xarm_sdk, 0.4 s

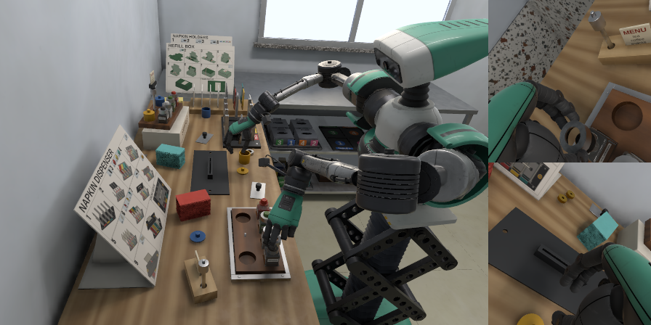R 478 -318 111, 0 0 -100, 100 -1 0, 30, tips 15 24 124, 24 69 126, 6 69 125, -10 40 66, -22 39 59. L 409 156 110, 1 0 -100, -50 -86 0, 32, tips 16 -23 124, 24 -70 125, 6 -70 125, -10 -43 56, -22 -42 51. Base. Camera 587 791 751, -11 -84 -53, -99 8 7
right.set_servo_cartesian([478.4, -317.8, 110.6, 179.9, -0.2, 89.4])
right.set_gripper_position(267)
right.move_thumb(15.3, 24.0, 124.3)
right.move_index(23.6, 69.3, 125.8)
right.move_middle(5.9, 69.0, 124.7)
right.move_ring(-10.1, 40.3, 66.1)
right.move_little(-21.6, 39.2, 59.4)
left.set_servo_cartesian([408.9, 156.0, 110.3, -179.9, -0.3, -30.2])
left.set_gripper_position(281)
left.move_thumb(15.7, -22.9, 124.2)
left.move_index(24.2, -69.6, 125.3)
left.move_middle(5.7, -69.5, 124.8)
left.move_ring(-10.1, -43.1, 55.7)
left.move_little(-21.9, -41.8, 51.2)
base.move(0.0, 0.0, 0.0)

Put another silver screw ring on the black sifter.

right.set_servo_cartesian([478.6, -317.7, 110.6, 179.9, -0.2, 89.4])
right.set_gripper_position(269)
right.move_thumb(15.4, 24.0, 124.3)
right.move_middle(5.9, 69.1, 124.7)
right.move_ring(-10.2, 39.7, 65.9)
right.move_little(-20.9, 39.3, 59.0)
left.set_servo_cartesian([408.0, 155.7, 108.8, -180.0, -0.3, -30.2])
left.set_gripper_position(149)
left.move_thumb(16.2, -41.1, 119.5)
left.move_index(22.9, -60.1, 123.2)
left.move_middle(5.5, -61.5, 122.5)
left.move_ring(-10.2, -43.5, 55.4)
left.move_little(-21.4, -41.3, 51.6)
